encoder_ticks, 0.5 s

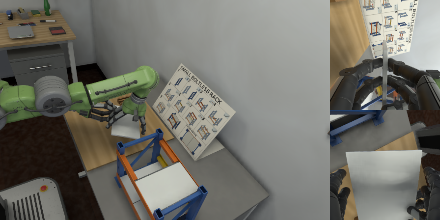R joints 4 14 67 18 125 148 -40, 540 -211 174, -24 11 -96, -89 38 26, 126, tips 18 -74 146, 18 74 147, -18 74 147, -18 -74 147. L joints -45 -12 12 100 127 37 34, 520 -117 181, 89 -39 -24, 22 -10 97, 1, tips 18 8 146, 18 -9 146, -18 -9 146, -18 9 146. Torso joints 776. Base. Camera 251 -826 872, 46 60 -65, 85 -51 13
2098,2205,2807,2255,3472,3736,1592,126,18,-74,146,18,74,147,-18,74,147,-18,-74,147,1532,1906,2181,3186,3494,2467,2440,1,18,8,146,18,-9,146,-18,-9,146,-18,9,146,776,0,0,2048

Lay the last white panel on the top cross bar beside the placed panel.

2100,2205,2808,2255,3472,3736,1590,108,18,-61,147,18,62,147,-18,62,147,-18,-61,147,1532,1906,2181,3186,3493,2465,2443,0,18,-15,133,18,24,125,-18,24,125,-18,-24,125,776,0,0,2048
